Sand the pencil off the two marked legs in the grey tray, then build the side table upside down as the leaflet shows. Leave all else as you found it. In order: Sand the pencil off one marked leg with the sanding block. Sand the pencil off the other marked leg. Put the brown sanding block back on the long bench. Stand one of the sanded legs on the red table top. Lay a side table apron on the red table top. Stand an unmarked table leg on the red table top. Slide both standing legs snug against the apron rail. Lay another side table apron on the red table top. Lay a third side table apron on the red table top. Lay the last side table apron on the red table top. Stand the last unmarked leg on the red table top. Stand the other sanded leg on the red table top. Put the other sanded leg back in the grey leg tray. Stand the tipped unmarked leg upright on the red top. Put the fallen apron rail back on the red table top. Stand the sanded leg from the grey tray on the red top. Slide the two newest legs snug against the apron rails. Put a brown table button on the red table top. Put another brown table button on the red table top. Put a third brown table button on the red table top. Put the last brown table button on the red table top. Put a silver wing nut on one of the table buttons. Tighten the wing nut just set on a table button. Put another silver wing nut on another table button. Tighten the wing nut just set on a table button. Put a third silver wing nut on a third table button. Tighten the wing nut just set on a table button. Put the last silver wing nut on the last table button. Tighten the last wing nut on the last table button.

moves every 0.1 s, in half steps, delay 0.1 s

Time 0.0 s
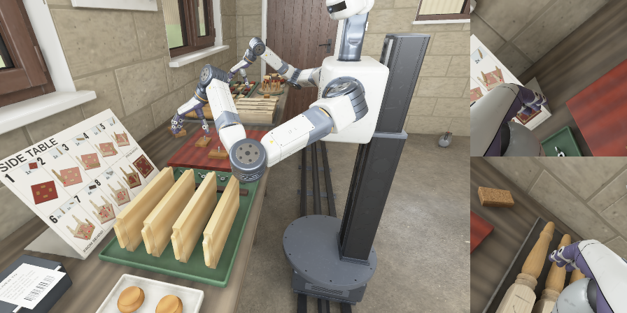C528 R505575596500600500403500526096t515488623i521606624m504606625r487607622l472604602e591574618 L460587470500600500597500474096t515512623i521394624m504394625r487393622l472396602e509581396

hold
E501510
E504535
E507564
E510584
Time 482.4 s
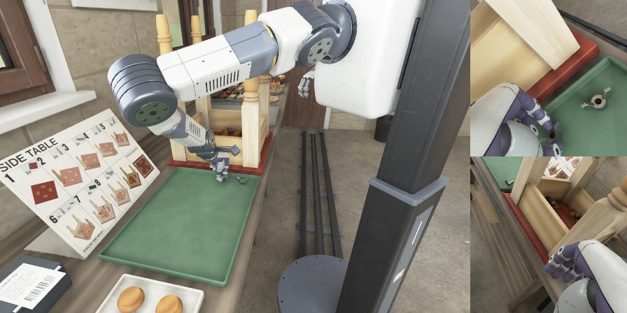C528 R593578546500599486407495464060t515509624i521584625m504585626r487585622l472587609e672553512 L487625444500600501466501406004t516467623i516439624m507457570r490460563l479461557e462524361

L500456500m500500497r500500497l500500498
L500448500i501508498m500500497r500500497l500500498
L500454500m500500497l500499498
L500470500m500500497r500499497l500499498
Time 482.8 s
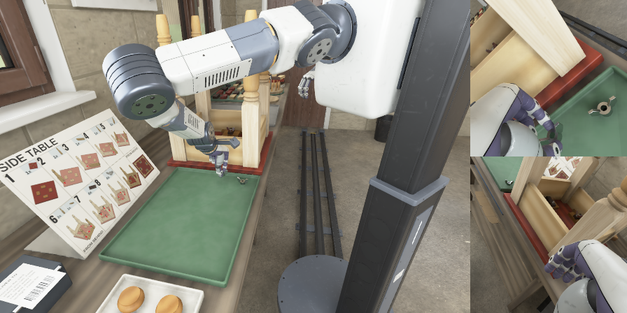C528 R593578545500599486407495464060t515509624i521584625m504585626r487585622l472587609e672553512 L487617444500600501466501406004t515467623i516439625m507457567r490460559l479460554e462520359

hold
Lt500492498i501509497m500499498l500499498
hold
Lr499499499l500499499
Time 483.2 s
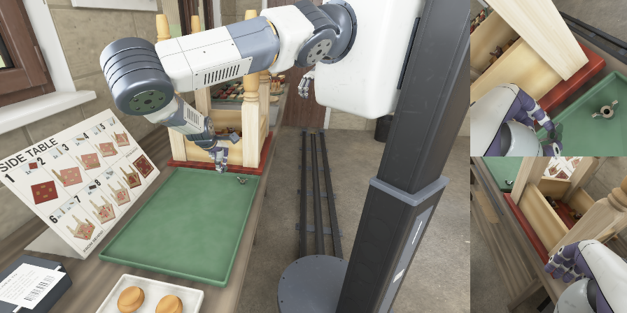C528 R593578546500599486407495464060t515509624i521584625m504585626r487585622l472587609e672553512 L487614444500600501466501406004t515467623i516439624m507456564r490459557l478459552e462518358

hold
L500496500
L499476502497502500500t500491498r500498499
L493454505493506499500
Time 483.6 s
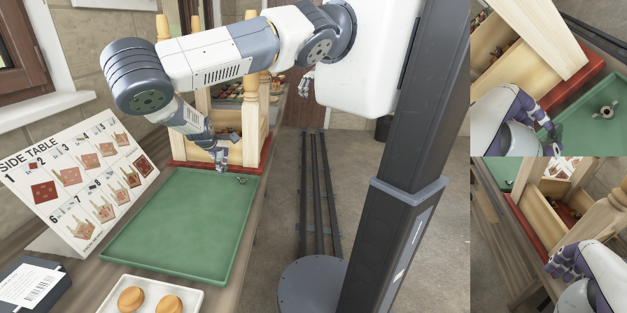C528 R593578545500599486407495464060t515509624i521584625m504585626r487585622l472587609e672553512 L487614444500600501466501406005t515467624i516439624m507456563r490458556l478458551e462518358

L482446511484516497500
L471448518478524494500
L455446530475530492500
L442440539475530492500
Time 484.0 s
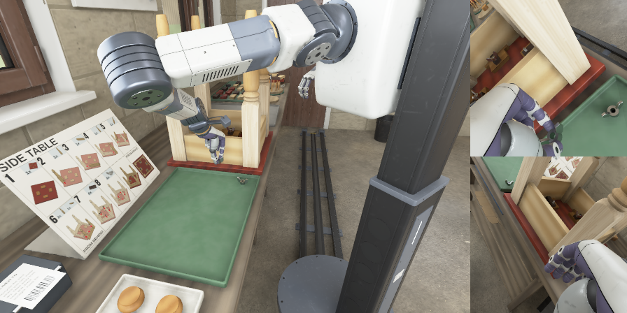C528 R593578545500599486407495464060t515509624i521584625m504585626r487585622l472587609e672553512 L484604446501600490455492411004t515467624i516439624m507456563r490457555l478458551e461516358

L431434549477532493500
L431430551481532497500e479520572
L455428554492530503500
L492432554502526513500
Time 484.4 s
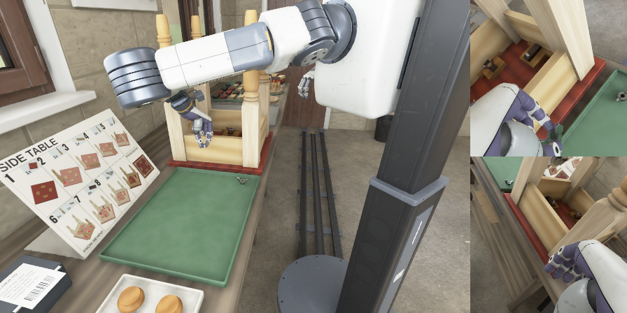C528 R593578545500599486407495464060t515509624i521584625m504585626r487585622l472587609e672553512 L471591455501597477438483424004t515467624i516439624m507456563r490457555l478458551e458520369

L536454553515514519500
L566478552524504521500
L577496564530502511500
L570506577530506499500
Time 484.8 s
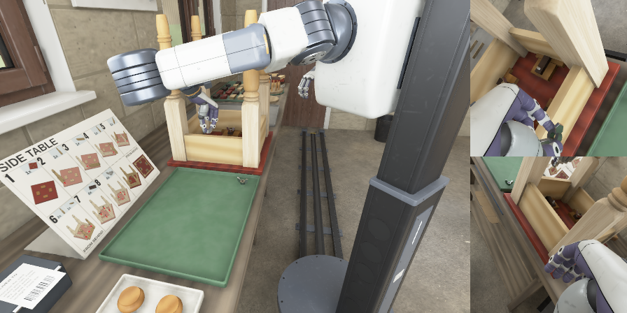C528 R593578545500599486407495464060t515509624i521584625m504585626r487585622l472587609e672553512 L478583466488599488433483428004t515467624i516439624m507456563r490457555l478458551e457521376

L564520585524516491500
L563536586518526489500e502546576
L564546585512532489500
L560550584507532492500
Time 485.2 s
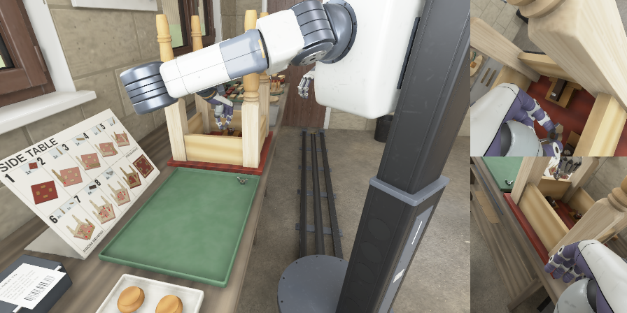C528 R593578546500599486407495464060t515509624i521584625m504585626r487585622l472587609e672553512 L490588483493600503424497435004t515467624i516439624m507456563r490457555l478458551e457528387

L558556585500532494500
L551560584497534495500
L542562582495536496500
L531562577494534498500
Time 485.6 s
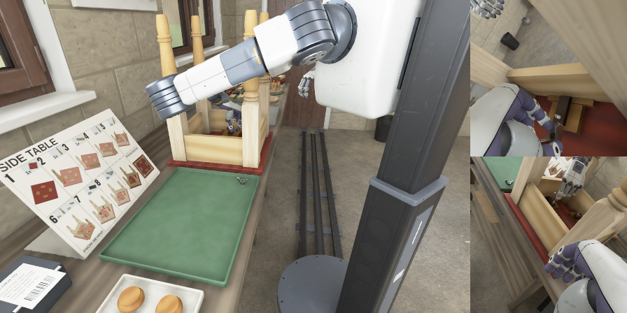C528 R593578545500599486407495464060t515509624i521584625m504585626r487585622l472587609e672553512 L501599499498600504411501453004t515467624i516439624m507456563r490457555l478458551e461539408

L518552561494528498500
L508536539496520499500
L501518520497512500500
hold
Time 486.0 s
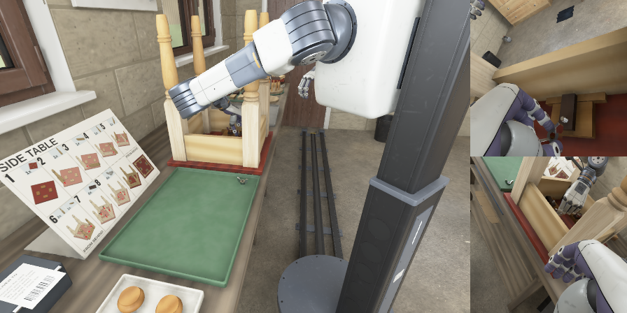C528 R593578546500599486407495464060t515509624i521584625m504585626r487585622l472587609e672553512 L505608510500600500405500470004t515467624i516439624m507456563r490457555l478458551e470545426

hold
hold
hold
L514502496
L531506492502498501500
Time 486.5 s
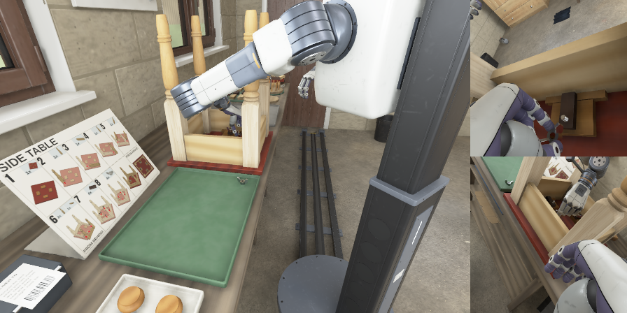C528 R593578545500599486407495464060t515509624i521584625m504585626r487585622l472587609e672553512 L505609510500600500404500471004t515467624i516439624m507456563r490457555l478458551e471545428

L539508489e498502493
L538508490
L524510494t500490497
L510512498
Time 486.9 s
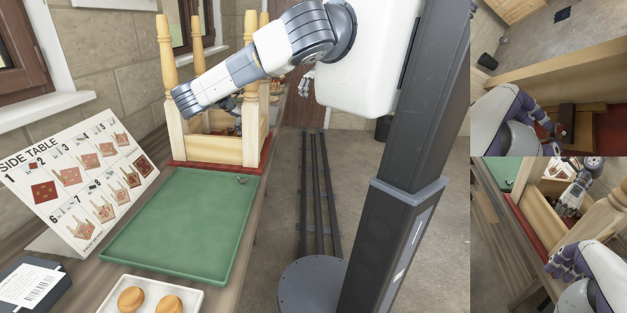C528 R593578545500599486407495464060t515509624i521584625m504585626r487585622l472587609e672552512 L511610509499600501405500470004t515467624i516439624m507456563r490457555l478458551e471546427

L502514501
L500512500
hold
hold
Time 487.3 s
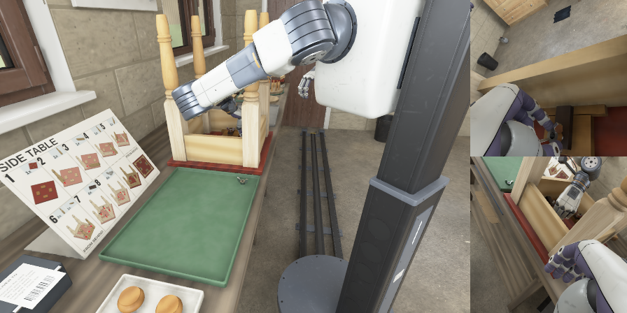C528 R593578546500599486407495464060t515509624i521584625m504585626r487585622l472587609e672553512 L512612508499600501405500470004t515466624i516439624m507456563r490457555l478458551e472547427

hold
L500504500
L500508500t501493498i501507498
Lt500498499i500502499
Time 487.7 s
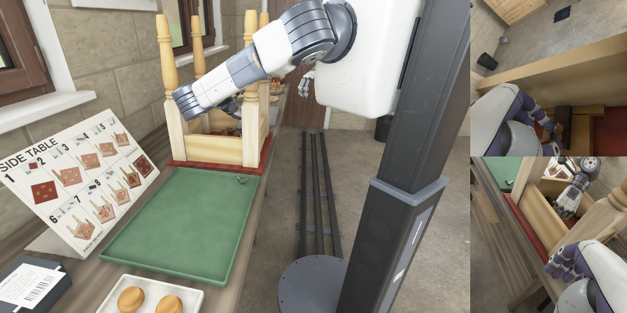C528 R593578545500599486407495464060t515509624i521584625m504585626r487585622l472587609e672553512 L512613508500600501405500470004t515466624i516439624m507456563r490457555l478458551e472547427

Lt500501500i500499500
Lt500503500i500497500
Lt500505500i500495500
Lt500511500i500491500m500500502r500502504l500502504
Lt500508501i500493501m500501507r500501503l500501503
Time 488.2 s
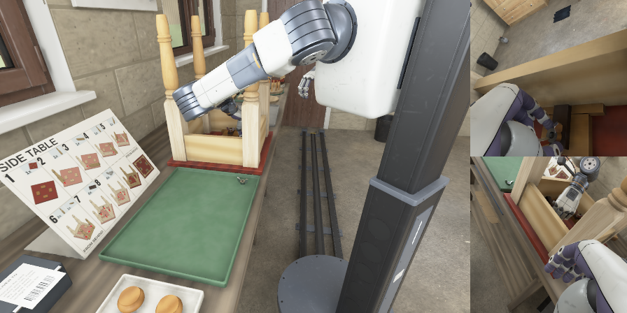C528 R593578546500599486407495464060t515509624i521584625m504585626r487585622l472587609e672553512 L512614508500600501405500470009t515469624i516436624m507456563r490457555l478458551e472547427

L500500500m499501509r500502507l501502506
L500498500500502500500r500501504
L494490500500508500500m499500504r500500502l500500503
L491480498500514500500m500500502r500500502l500500502
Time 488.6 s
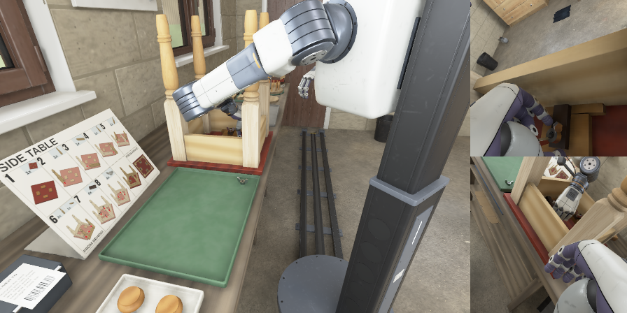C528 R593578545500599486407495464060t515509624i521584625m504585626r487585622l472587609e672553512 L512614508500600501404500470020t515478625i516429625m506457572r490459562l479461557e472547427

L492484488500512500500m500500502r500500502
L494494473
L488500468r500500502l501500501
L477500472
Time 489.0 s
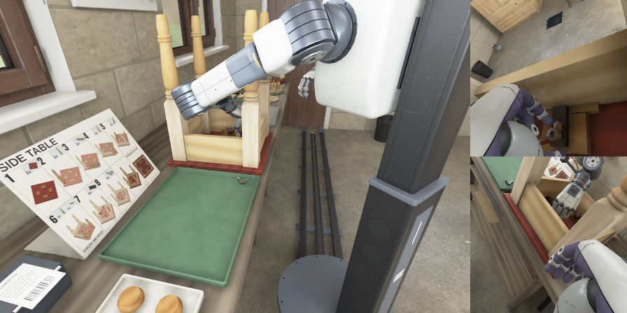C528 R593578546500599486407495464060t515509624i521584625m504585626r487585622l472587609e672553512 L511611506500600501403500477020t515478625i516429625m506457574r490459564l478461558e471546426

L469500484
L464500493i500503500r500501501
L465500507
L467500516i500505499
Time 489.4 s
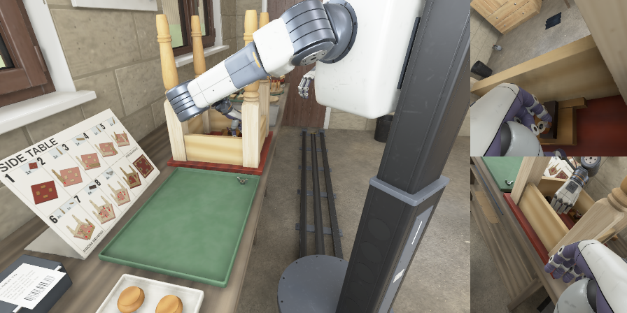C528 R593578546500599486407495464060t515509624i521584625m504585626r487585622l472587609e672553512 L506611502500600501403500477022t515478625i515425626m506457574r490459565l479461559e469546422

L475500529i500507499
L485500535i500507499
L501500538i499505499e514494536
L512500535
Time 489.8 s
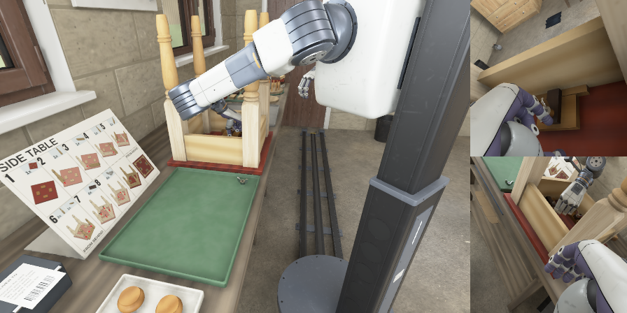C528 R593578545500599486407495464060t515509624i521584625m504585626r487585622l472587609e672553512 L501611506500600500403500477019t515478625i516430625m506457574r490460566l479461559e470545426

L523500528
L531502519i499497500
L536502505i499496501
L536502495i499494501
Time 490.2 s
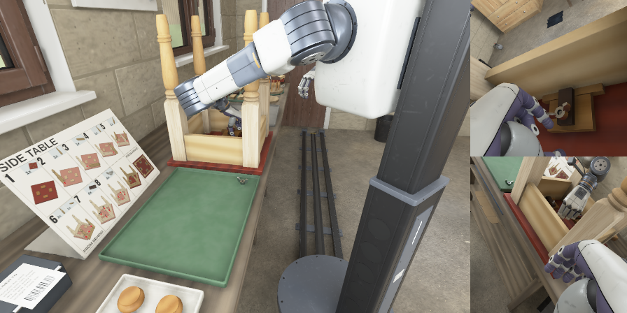C528 R593578545500599486407495464060t515509624i521584625m504585626r487585622l472587609e672553512 L505611512500600501403500477017t515478625i515435624m506457574r490460566l479461559e473545431

L530502481i499493501
L522502472i499493501
L510500464
L499500465i500496501
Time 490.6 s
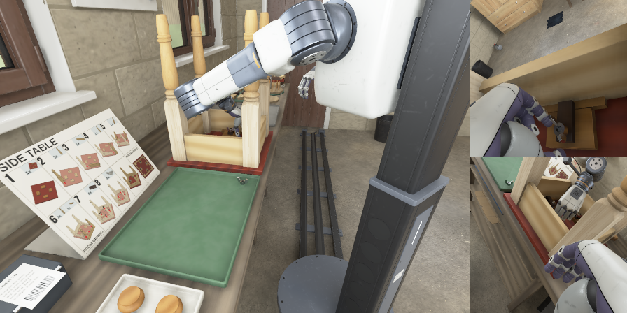C528 R593578546500599486407495464060t515509624i521584625m504585626r487585622l472587609e672553512 L511611509499600501403500477019t515477625i514429625m506457574r490460566l479461559e472546429

L486500467
L476502473i501500500
L466500484i501503500
L464500495i501505500
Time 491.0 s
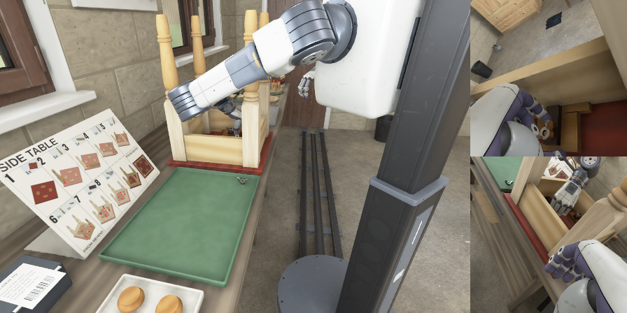C528 R593578546500599486407495464060t515509624i521584625m504585626r487585622l472587609e672553512 L509611503500600501403500477022t515477625i514423626m506457574r490460566l479461559e470546423

L465500509i501507499
L469500521i501508499e503492518
L477500530i501509499e508492528
L488500538i500508499e512494535
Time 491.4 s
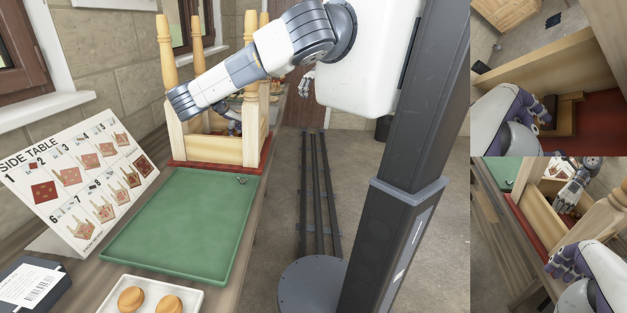C528 R593578545500599486407495464060t515509624i521584625m504585626r487585622l472587609e672553512 L503611503500600500403500477022t515478625i515425626m506457574r490460566l479461559e469545423

L503500540
L515500537
L526500525i499499500
L532500515i498497500
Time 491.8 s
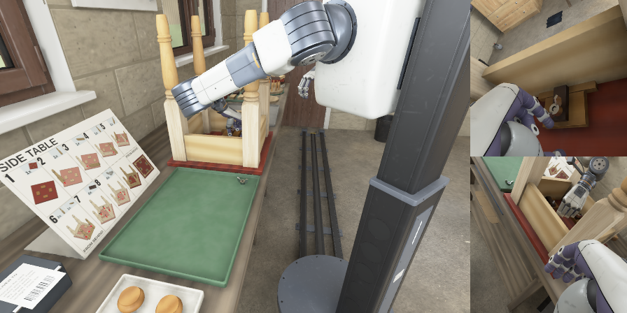C528 R593578545500599486407495464060t515509624i521584625m504585626r487585622l472587609e672553512 L502611510500600500403500477017t515478625i516434625m506457574r490460566l479461559e472545430

L536500502i498495501
L536502492i498494501
L530502478i499493501
L521502470i499493501
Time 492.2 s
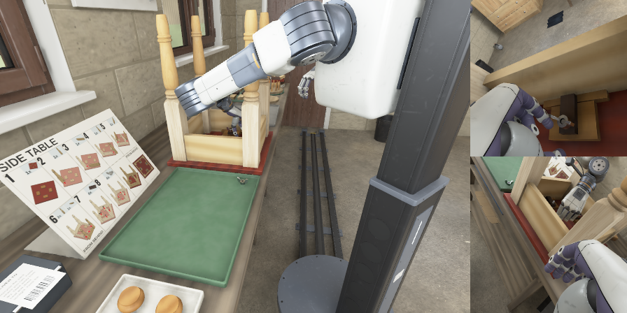C528 R593578546500599486407495464060t515509624i521584625m504585626r487585622l472587609e672553512 L509611511500600501403500477017t515477625i515433625m506457574r490460566l479461559e473546431

L509500465
L496500465i500496500
L484502467
L474502475
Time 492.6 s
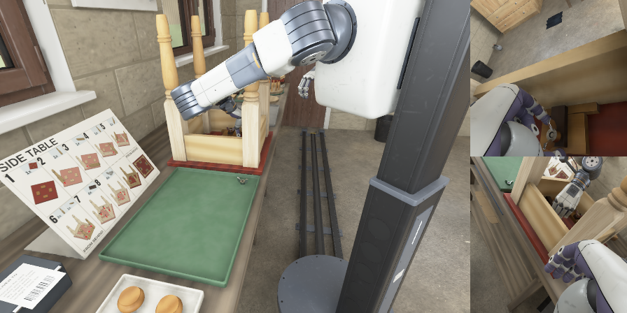C528 R593578546500599486407495464060t515509624i521584625m504585626r487585622l472587609e672553512 L511611506499600501403500477021t515477625i514426626m506457574r490460566l479461559e471546426

L466500487i501503500
L464500498i502505500
L465500512i502507500
L469500523i501509499e504490520
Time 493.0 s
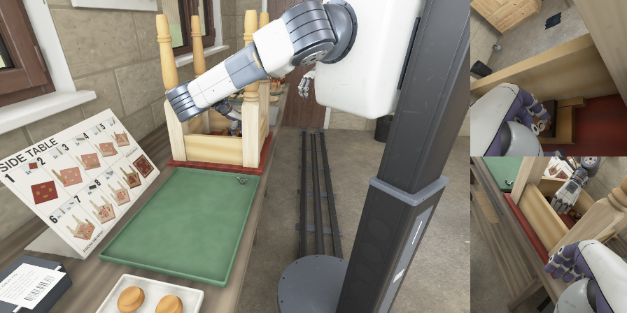C528 R593578545500599486407495464060t515509624i521584625m504585626r487585622l472587609e672553512 L506611502500600501403500477023t515477625i514422626m506457574r490460566l479461559e469546422

L478500531i500510499
L490500536i500508499
L504500538
L518498537
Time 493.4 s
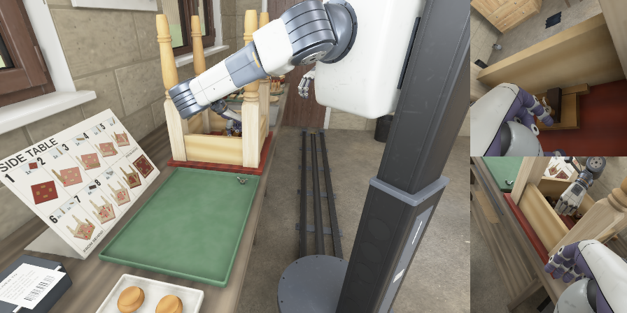C528 R593578545500599486407495464060t515509624i521584625m504585626r487585622l472587609e672553512 L502612507500600500403500477018t515478625i516431625m506457574r490460566l479461559e470545426

L527498527i499499500
L535500515i498497500
L537502500i498495501
L536502489i498493501
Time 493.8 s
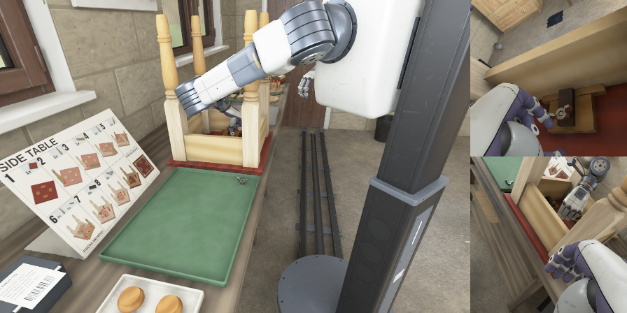C528 R593578546500599486407495464060t515509624i521584625m504585626r487585622l472587609e672553512 L506611512500600501403500477016t515477625i516435624m506457574r490460566l479461559e473545431

L527502476i498492501
L518502468i499493501
L505500464i499494501
L493500465i500496501
